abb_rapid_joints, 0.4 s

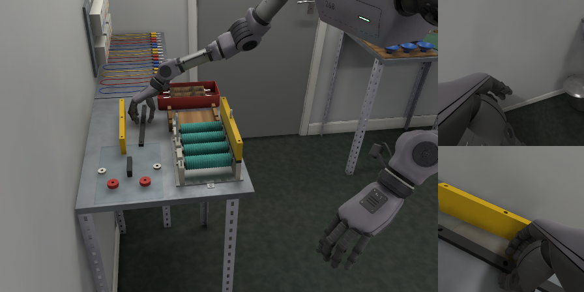R joints 10 34 53 58 -31 -10, 469 -563 15, 12 22 -97, 93 -37 3, 32, tips 15 23 124, 22 69 126, 5 71 125, -13 71 122, -33 72 110. L joints -39 62 132 17 -51 51, 355 387 235, 0 0 -100, -100 0 0, 96, tips 15 12 123, 26 -105 124, 5 -106 125, -16 -106 122, -40 -102 103. Torso joints 668. Base. Camera 840 729 836, -39 -71 -58, -88 47 2
T_ROB_R: MoveAbsJ [9.6,33.5,52.8,57.7,-30.7,-9.7], vmax, fine, tool0;
T_ROB_R: g_MoveTo 32.3;
T_ROB_R: Set_thumb [15.0,22.7,124.1];
T_ROB_R: Set_index [22.5,69.5,125.6];
T_ROB_R: Set_middle [5.0,70.5,125.4];
T_ROB_R: Set_ring [-12.9,70.5,121.7];
T_ROB_R: Set_little [-33.2,71.7,109.6];
T_ROB_L: MoveAbsJ [-38.5,62.3,132.5,16.7,-50.5,50.7], vmax, fine, tool0;
T_ROB_L: g_MoveTo 96.0;
T_ROB_L: Set_thumb [15.0,12.0,123.1];
T_ROB_L: Set_index [25.9,-105.4,124.4];
T_ROB_L: Set_middle [5.0,-106.2,125.3];
T_ROB_L: Set_ring [-16.1,-106.3,121.7];
T_ROB_L: Set_little [-39.7,-102.0,103.2];
Set_torso [667.6];
Set_base [0.0,0.0,0.0];

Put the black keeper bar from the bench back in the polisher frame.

T_ROB_R: MoveAbsJ [11.0,33.0,50.0,59.2,-30.0,-12.5], vmax, fine, tool0;
T_ROB_R: g_MoveTo 20.0;
T_ROB_R: Set_thumb [15.1,26.6,124.1];
T_ROB_R: Set_index [21.2,60.2,125.7];
T_ROB_R: Set_middle [5.0,62.7,125.4];
T_ROB_R: Set_ring [-12.6,62.5,121.6];
T_ROB_R: Set_little [-31.7,64.3,109.6];
T_ROB_L: MoveAbsJ [-38.8,62.7,132.5,16.5,-50.3,51.2], vmax, fine, tool0;
Set_base [0.1,-0.2,0.0];
